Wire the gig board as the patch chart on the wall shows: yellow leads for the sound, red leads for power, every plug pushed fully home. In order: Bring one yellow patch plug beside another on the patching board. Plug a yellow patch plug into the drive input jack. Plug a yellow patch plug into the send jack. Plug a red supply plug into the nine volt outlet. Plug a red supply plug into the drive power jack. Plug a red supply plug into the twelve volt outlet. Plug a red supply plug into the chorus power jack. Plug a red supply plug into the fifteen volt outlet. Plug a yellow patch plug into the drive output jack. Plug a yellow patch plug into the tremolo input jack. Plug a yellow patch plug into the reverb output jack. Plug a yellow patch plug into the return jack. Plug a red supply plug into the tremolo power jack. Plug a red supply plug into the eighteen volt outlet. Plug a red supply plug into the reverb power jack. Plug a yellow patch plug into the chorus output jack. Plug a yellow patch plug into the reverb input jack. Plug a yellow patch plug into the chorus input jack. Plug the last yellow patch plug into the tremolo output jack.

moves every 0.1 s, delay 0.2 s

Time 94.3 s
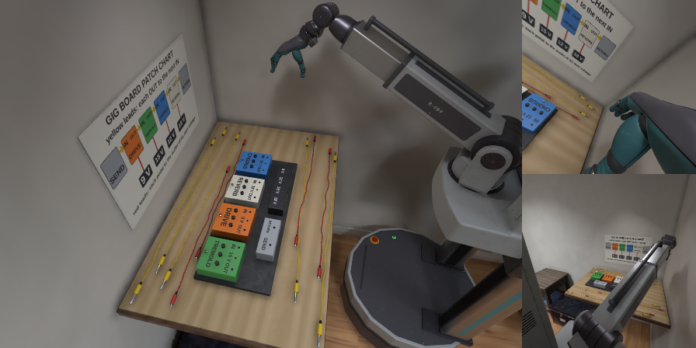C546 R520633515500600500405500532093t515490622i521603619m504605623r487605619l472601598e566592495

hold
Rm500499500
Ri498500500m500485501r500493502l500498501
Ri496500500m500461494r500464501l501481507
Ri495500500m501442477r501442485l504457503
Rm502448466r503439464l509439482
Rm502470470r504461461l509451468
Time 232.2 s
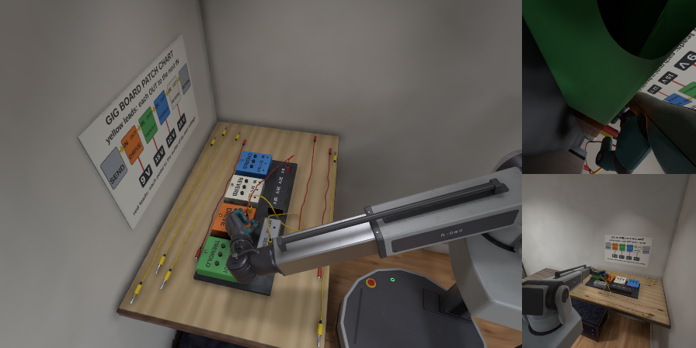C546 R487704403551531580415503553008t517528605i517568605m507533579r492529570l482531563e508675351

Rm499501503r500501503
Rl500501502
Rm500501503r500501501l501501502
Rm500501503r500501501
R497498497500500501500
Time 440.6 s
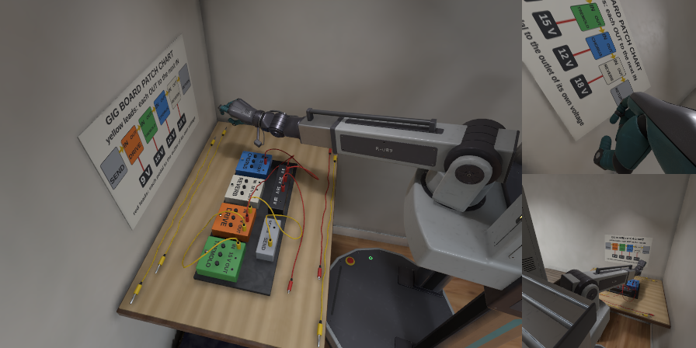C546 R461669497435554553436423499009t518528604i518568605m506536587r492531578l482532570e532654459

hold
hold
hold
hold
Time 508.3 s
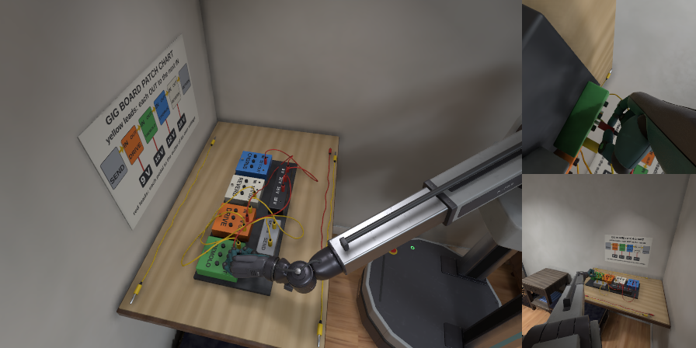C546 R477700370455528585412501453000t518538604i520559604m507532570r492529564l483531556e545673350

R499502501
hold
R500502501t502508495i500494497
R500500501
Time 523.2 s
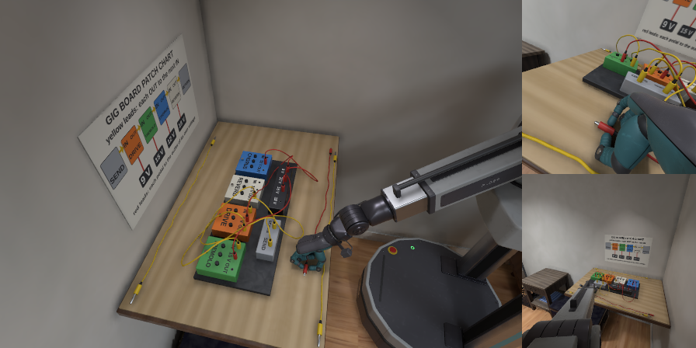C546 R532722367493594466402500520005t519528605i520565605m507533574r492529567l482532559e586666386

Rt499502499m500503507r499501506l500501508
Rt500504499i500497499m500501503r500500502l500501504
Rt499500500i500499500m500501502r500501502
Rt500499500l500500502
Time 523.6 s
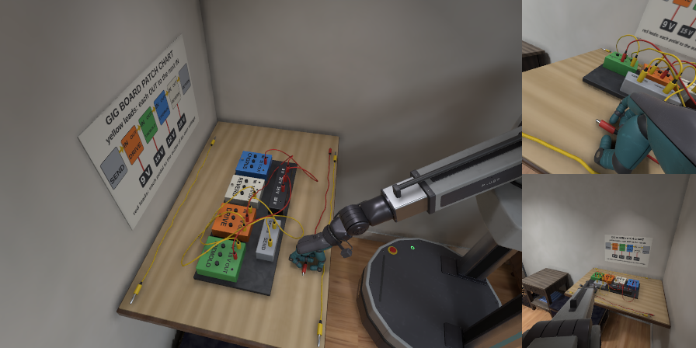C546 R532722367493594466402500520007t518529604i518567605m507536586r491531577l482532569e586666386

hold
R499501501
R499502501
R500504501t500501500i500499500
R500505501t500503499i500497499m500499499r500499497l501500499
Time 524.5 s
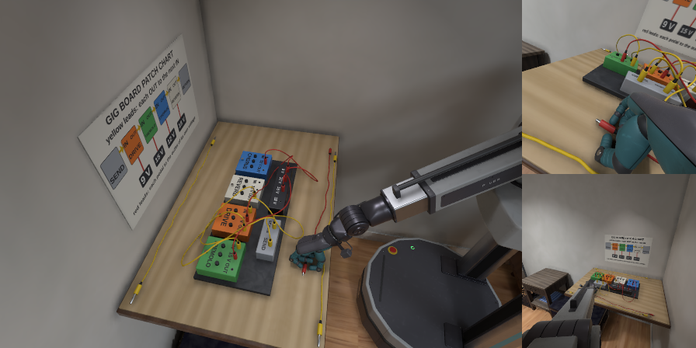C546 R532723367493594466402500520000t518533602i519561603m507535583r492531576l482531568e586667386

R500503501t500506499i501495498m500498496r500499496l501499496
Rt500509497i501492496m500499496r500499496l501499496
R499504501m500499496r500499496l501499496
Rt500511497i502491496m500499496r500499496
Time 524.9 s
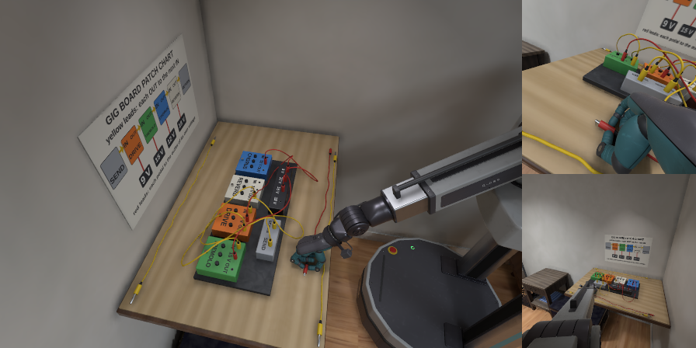C546 R532723367493594466402500520000t519536601i519558602m507532579r492530572l484530563e586667386

Rt500511496m500499496r500499496
Ri502490496m500499496r500499496l500501499
Rm500500497r500499496l500501499
hold
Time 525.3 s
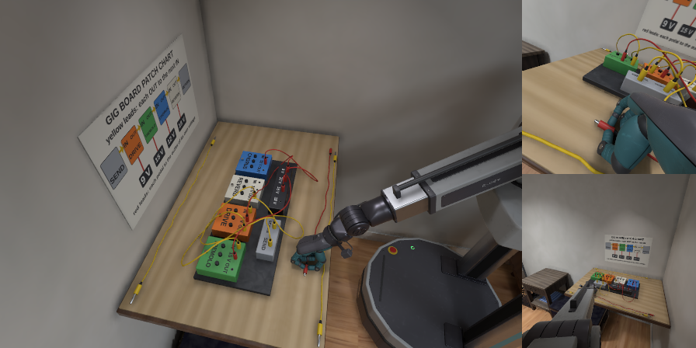C546 R532723367493594466402500520000t519537602i522558603m507531574r492529568l484530559e586667386

Ri499491494m500501498r500500496l500501499
hold
hold
hold
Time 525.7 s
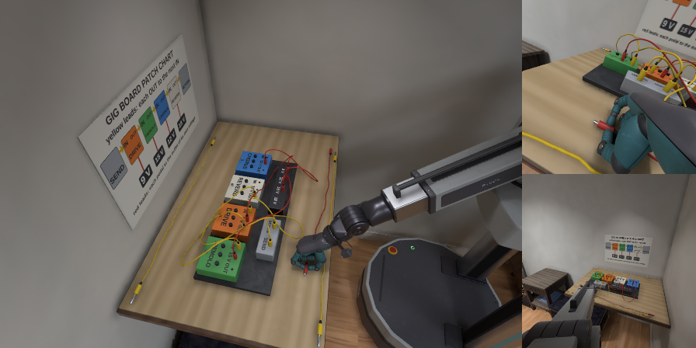C546 R532723367493594466402500520000t519537603i523557603m507532571r492528565l483531557e586667386

hold
Rt500506497i498494497m500500499
Rt500501500i500499500m500500499r500500499
Rt500499500i501500500m500500501r500500501
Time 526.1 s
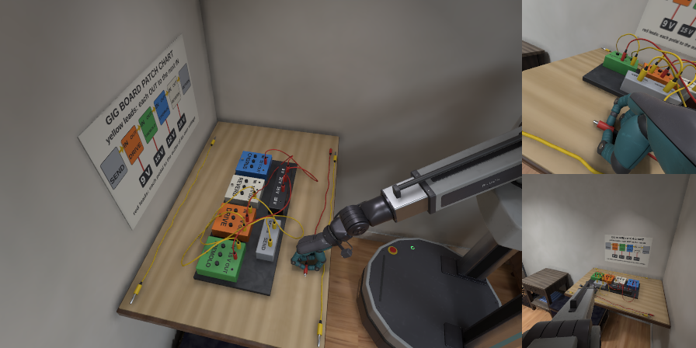C546 R532723367493594466402500520000t519537603i523558603m507532571r492528565l483531557e586667386

Ri501500500m500500501r500500501
Rt499498501i500500499r500500499
Rt499498501i500501500r500500499
Rt499494501i500505501m500501504r500500503l500500502
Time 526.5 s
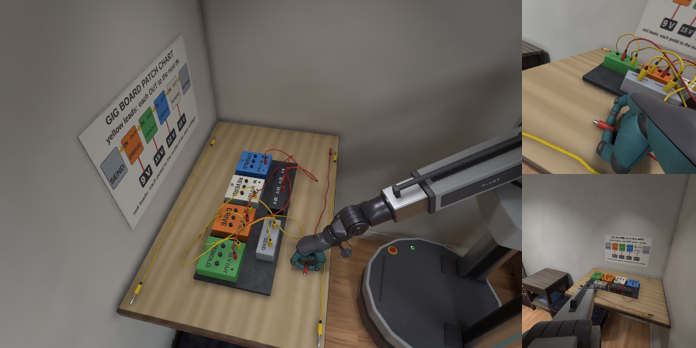C546 R532723367493594466402500520000t520536602i523559603m507532571r492528566l483531557e586667386

Rt498492503i497507502m500502509l499501505
Rt497490505i495509503m500502509r499502506l499500506
Rt497491504i493508503m499503509r499502506l500501509
Rt497491504i494508504m499502507r499501505l500500505
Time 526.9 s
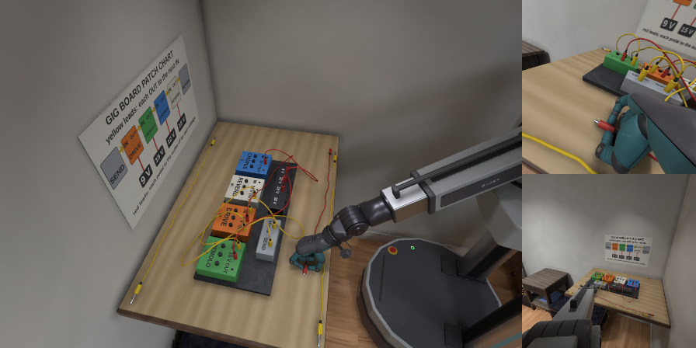C546 R532723367493594466402500520000t519533602i521563603m507534579r492529569l482531561e585667386

Rt497491502i495507503m500502505r500500505l500501504
Rt499495502i499503502m500501504r500501504l500501505
Rt500501501i500498501m500500501r500501502l500501504
Rt501506499i501494498m500499496r500500497l501500499
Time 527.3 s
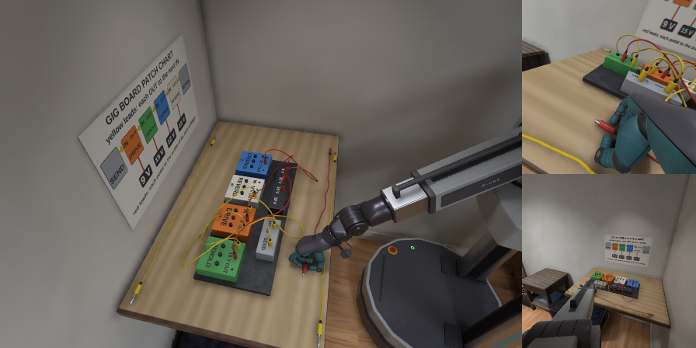C546 R532723366493594466402500520006t518529602i518565603m506536586r492530576l482532567e585667386

Rt501510497i502490496m500498496r500499496l501499496
Rt501511497i502489496m500498496r500499496
R499504501t500511498i501492497m500498496r500499496l501499496
R499504501t500510498i501493498m500499496r500499496l501500496
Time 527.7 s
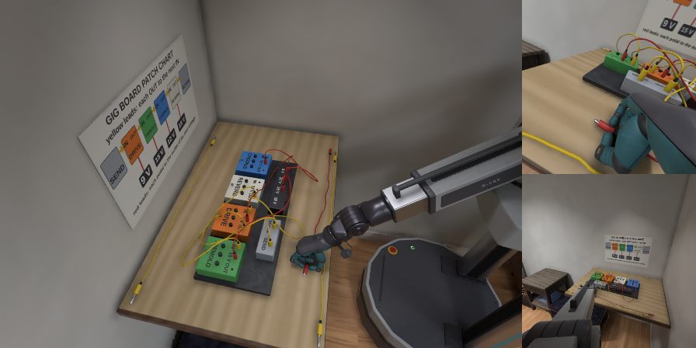C546 R532723367493594466402500520000t519534600i520557601m506534582r492530574l483531566e586667386

Rt500511497i501493497m500499496r500499496l501500496
Rt500511496i502492496m500499496r500499496l501500496
R498506501i502491496m500499496r500499496l501500496
Rt499510495m500499496r500499496
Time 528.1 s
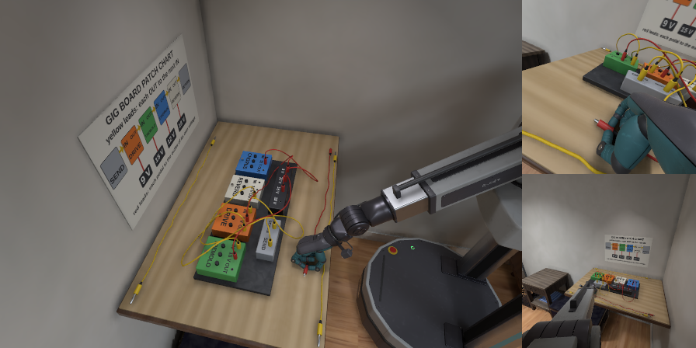C546 R532723367493594466402500520000t520537602i520557602m507533577r492529570l483531561e586667386

Rm500499496r500500496l500500498
hold
Rt499510495m500500497r500500497
hold
R498504500
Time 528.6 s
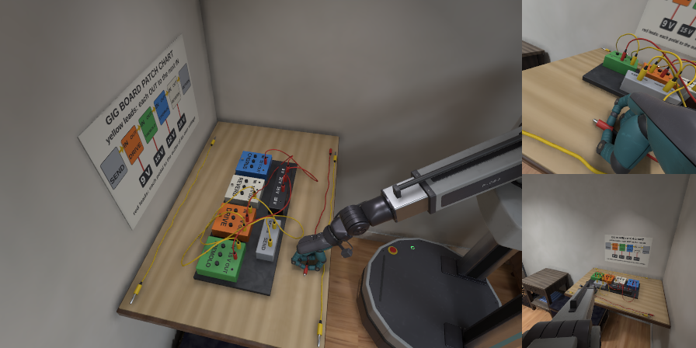C546 R533723367493594466402500520000t520537603i523557603m507532572r492528566l483531557e586667386

R498501500
R497495500501500499500
R498488501502500499500
R498480502503499499500t500509494i498492495m500501499r500501498
R498474503505499499500t501506496i498496498
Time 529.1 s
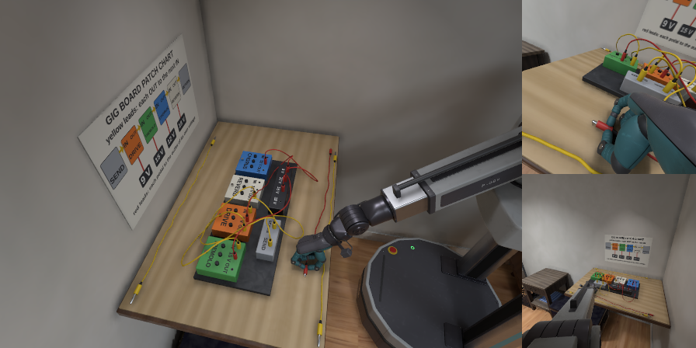C546 R532722367494594467402500520000t518537604i523557603m507532571r492528565l483531557e585664386

R497472504507498499500t501504497i498497499
R497474504508498498500
R497480504507498498500i500496498
R498490503i501495497
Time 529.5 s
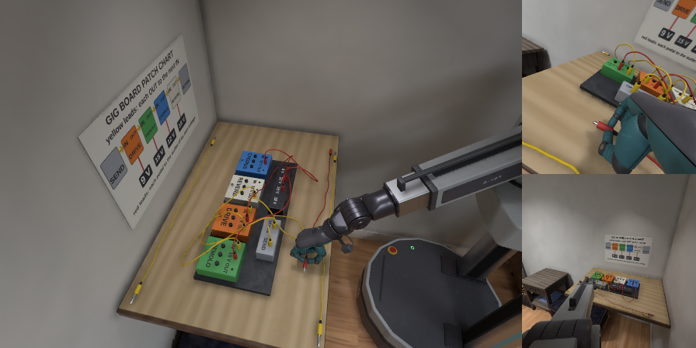C546 R531711368496597475402500518000t518537604i519558604m507533570r492529564l483531557e584654384

hold
hold
hold
hold
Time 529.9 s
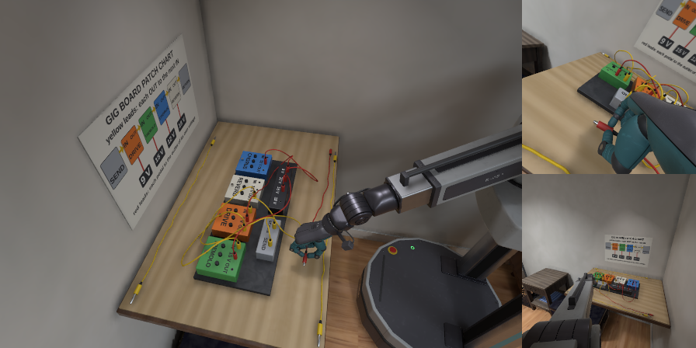C546 R531707369497598480401501517000t518537604i519558604m507533570r492529564l483531557e583651383

hold
R499500500
hold
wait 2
R498487505503499500500
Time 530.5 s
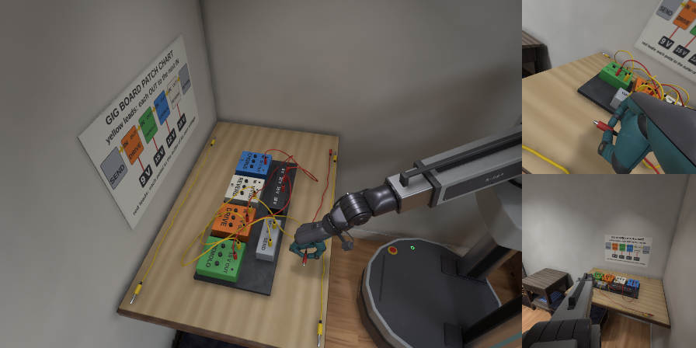C546 R530707369497598480401501517000t518537604i519558604m507533570r492529564l483531557e583651383

R495473509505498500500
R493463512507498499500t499503497
R492460514508498499500t499505497i501494496
R491458515509497499500t499504497i501495496
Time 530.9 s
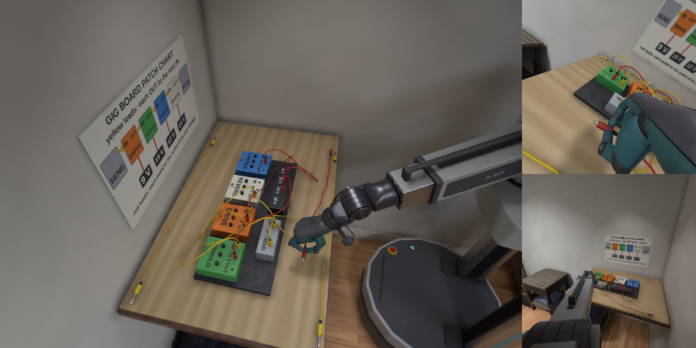C546 R529698372498599486401500515000t518537604i519558604m507533570r492529564l483531557e582643384

R490458516508497499500t500505497i501494496
R489458517508497499500t501506496i502493496
R489459518508497499500t501508495i502492495
R488460518508498499500t501509494i502491494
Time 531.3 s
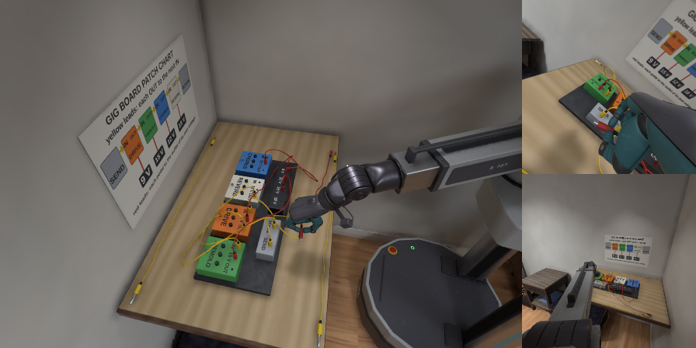C546 R525680378499600498401500510000t517537603i519558603m507533570r492529564l483531557e578628385

R488460519508498499500t501510494i501490494
R487461520508497499500
R486462521508497499500t501512493i501489494
R486462522509497500500
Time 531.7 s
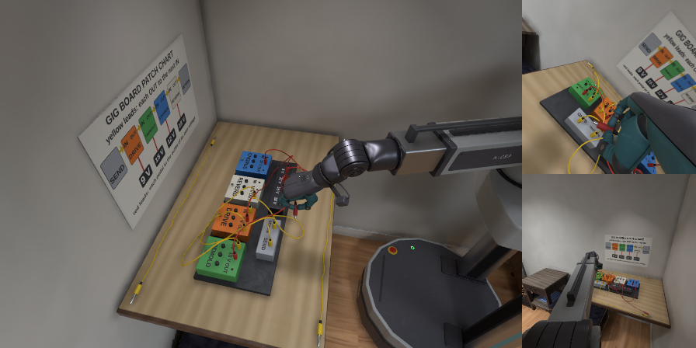C546 R520663386500600510400500506000t517537604i520557602m507533570r492529564l483531557e572614388

R486463523510497500500t501511493i501491495
R486466522511496500500t502512492
R485469522511496500500t502513491i501490494
R488475519510496500500
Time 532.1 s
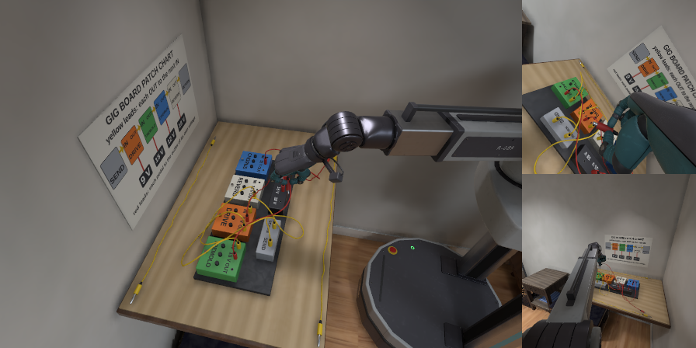C546 R514647396500597523400499501000t517537604i519556603m507533570r492529564l483531557e566601390

R491482515508497500500
R495491509
R498497504502500500500t501509494i501493497r500500498
Rt501506495i500496498
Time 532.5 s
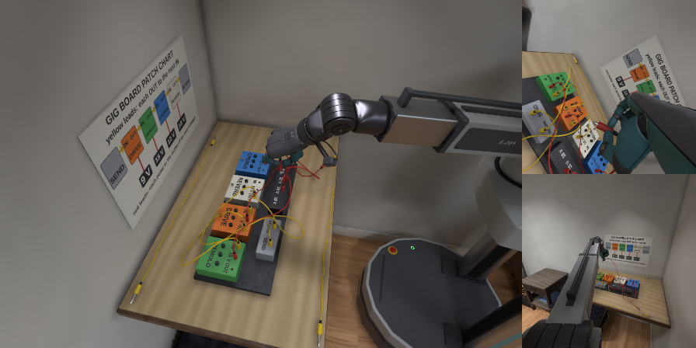C546 R510639402499594534400500497000t517537604i520556603m507533570r492529564l483531557e562595392

hold
hold
Rt501506496
hold
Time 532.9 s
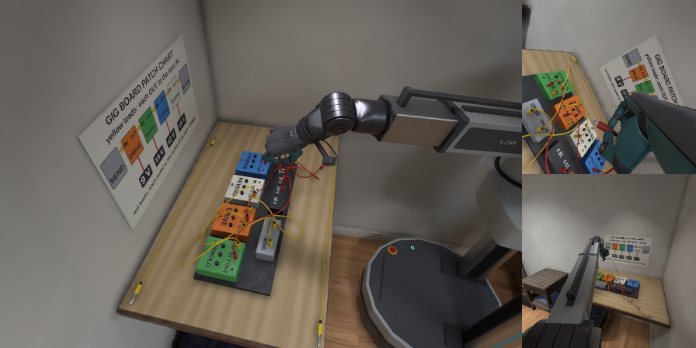C546 R510639402499594535400500497000t517537604i519557603m507533570r492529564l483531557e562595392

hold
hold
R508507500504498500500
R516515500509497500500
R522522500514496501500
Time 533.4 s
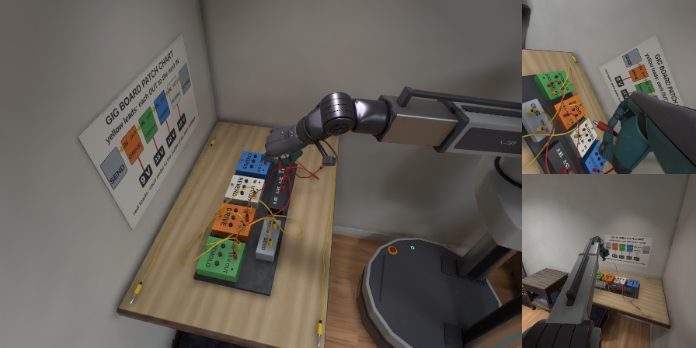C546 R510640402499594535400500497000t517537604i519557603m507533570r492529564l483531557e564597391

R523527502516494501500t500507495
R519529505517493501500t500506496
R513530508517493501500t500507495i501494497
R507530511517492502500t501506496i501495498
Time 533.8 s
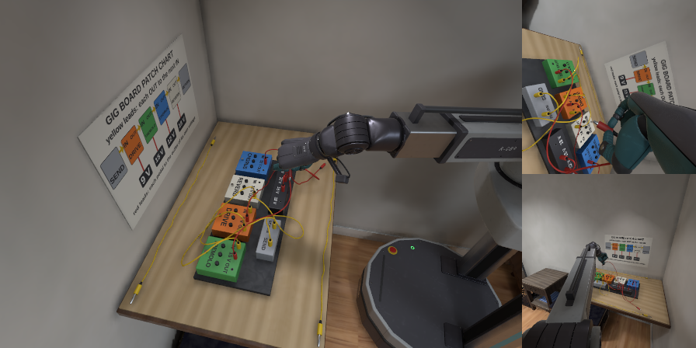C546 R519649403494585553401500489000t517537604i519557603m507533570r492528564l483531557e575609386

R503530514517491502500
R501530516516490503500t501507495i501495497
R501530518516490503500t501506496
R500530519516490504500t501507495i501494497
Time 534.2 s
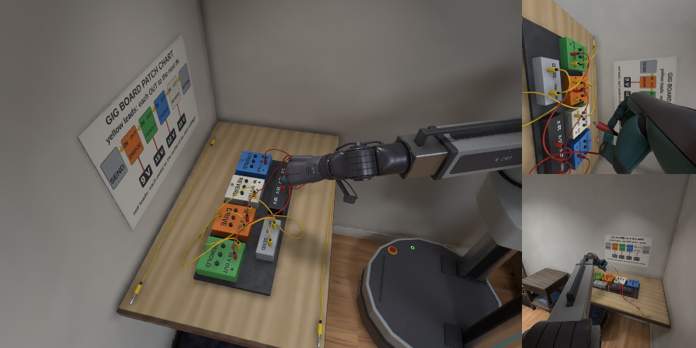C546 R521661408484568571403501477000t517537604i519557604m507533570r492528564l483531557e581625386

R497530519515490504500t501509494i501493496
R490529520515490504500t501510493i502492495
R483529521515490503500t501511493i502491495
R481533519514491503500t502512491i502490494
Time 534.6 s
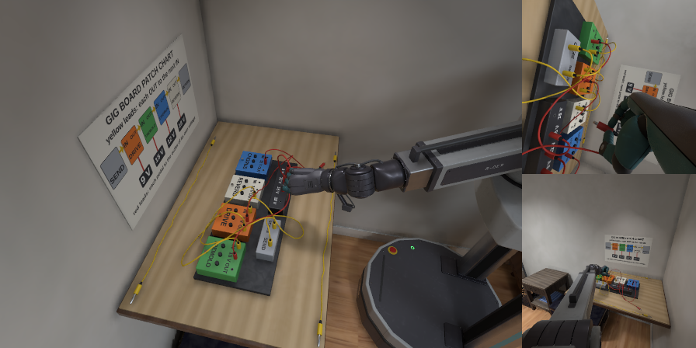C546 R520673416469549581407502463000t517537604i519557603m507533570r492528564l483531557e585642392

R484538517511493504500t502513491
R490537511507496503500
R496532507503498501500
R499524503
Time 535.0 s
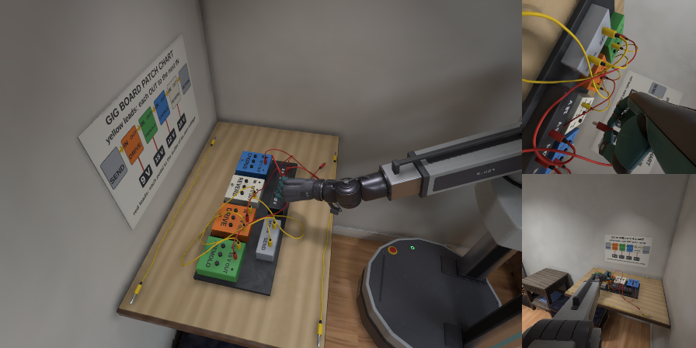C546 R513687423457532585412505454000t517538604i521557603m507533570r492528564l483531557e581659397

R499517502t501509494i500493497
R500510501t501508494i500495497
Rt501506495i500496498
Ri500496498
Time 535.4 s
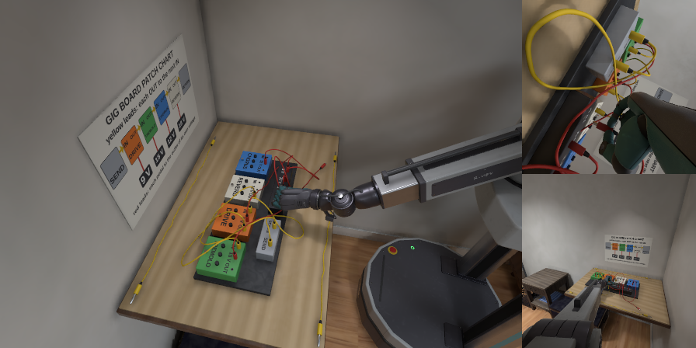C546 R512697424456530585412505453000t517538604i520557604m507533570r492528564l483531557e580666397

hold
hold
hold
R499500501500500501500
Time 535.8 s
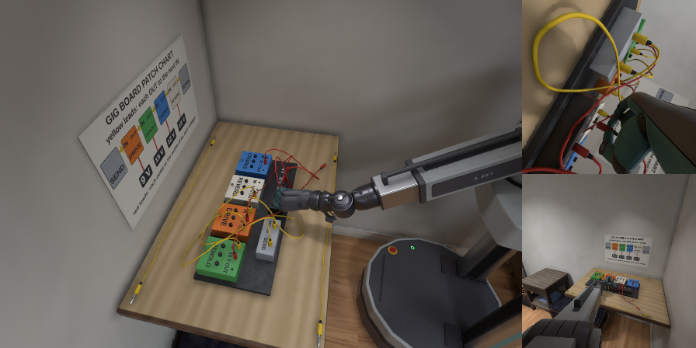C546 R512697424456531585412505453000t518538604i519557604m507533570r492528564l483531557e581666397

R500500501499500502500
R501501502498500503500
R502503502
R501504501499500501500
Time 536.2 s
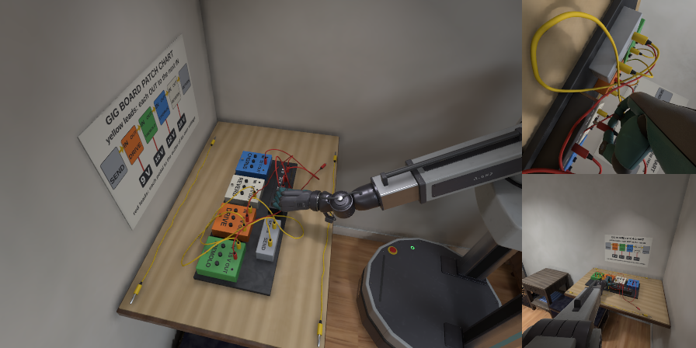C546 R512697424456531584412503453000t518538604i519558604m507533570r492528564l483531557e581667398

R500504501
hold
R499502502
R500502501
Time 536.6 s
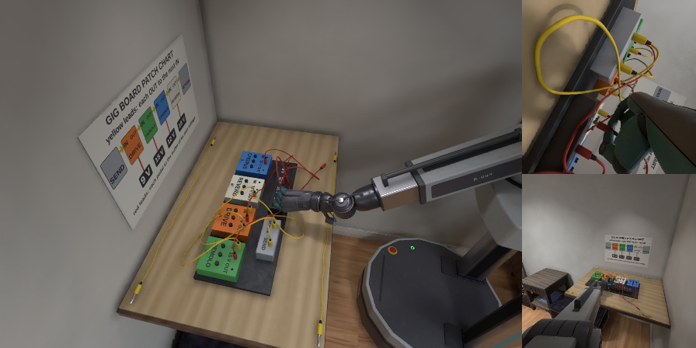C546 R513698424455531584412501453000t518538604i519558604m507533570r492528564l483531557e581668398

R500502501
R500502501
hold
R499501501
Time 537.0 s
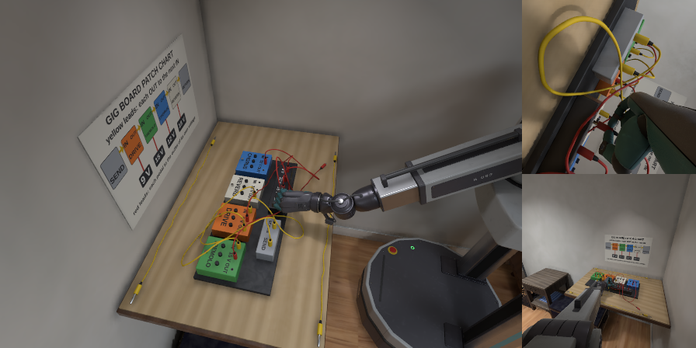C546 R513699424455531584412501453000t518538604i519558604m507533570r492528564l483531557e581669398

R499501501
R500502501
R500502501
R500502501
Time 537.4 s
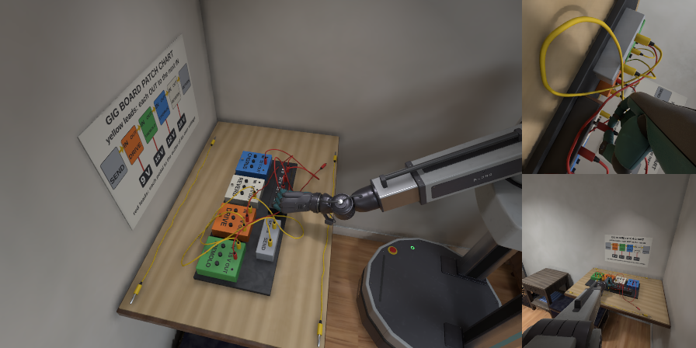C546 R513700424455531584412501453000t517538603i519558604m507533570r492528564l483531557e581670398

R499502502i501494497
R500500501t501507495i501493496
hold
hold
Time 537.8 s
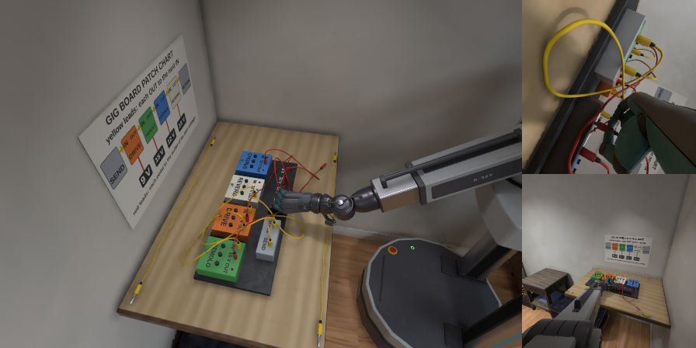C546 R513700424455531584412501453000t517538603i519558604m507533570r492528564l483531557e581670398

R499500502
hold
Rt500506496
Ri501494497
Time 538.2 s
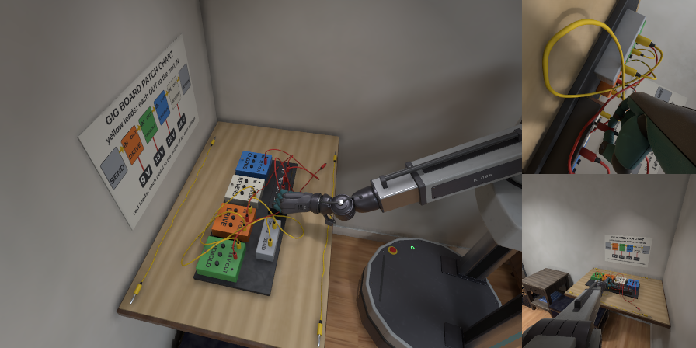C546 R513700424455531584412501453000t517538603i519558604m507533570r492528564l483531557e581670398

Rt501506497i501493496
R500501501t501507496i502492495
R500503501
R499504502t501508495
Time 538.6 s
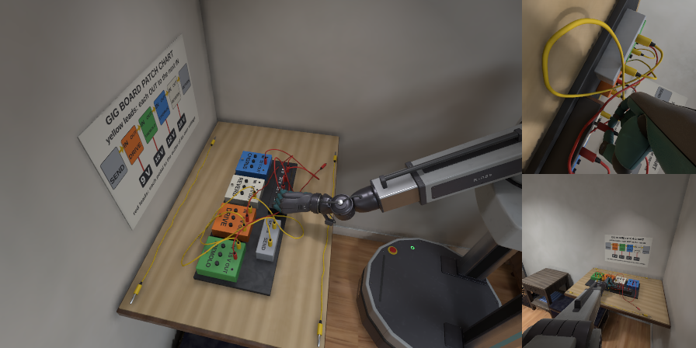C546 R513700424455531584412501453000t517538604i519558604m507533570r492528564l483531557e581670398

R499505502t501510494i501490494
R499505502t502512493i501489493
R499505502t503513492i502487492
R499506502t504515490i503486490
